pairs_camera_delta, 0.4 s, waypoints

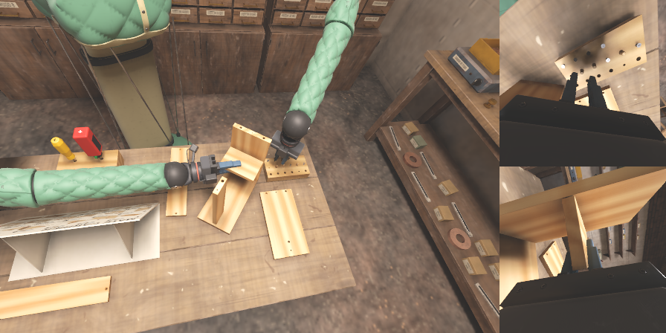R -43 -3 828, 96 -15 23, 13 -51 -85, 16. L 119 -28 944, -13 50 85, 86 49 -15, 20. Base. Camera 868, 13 -51 -85

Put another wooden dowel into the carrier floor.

R: position x=+1 y=+0 z=+1 rotation rx=+0.0 ry=+0.0 rz=-0.1 grip=-16 | L: position x=-8 y=+21 z=+31 rotation rx=-0.2 ry=+0.1 rz=-0.2 | base forward=+0 left=+0 turn_left=+0.0
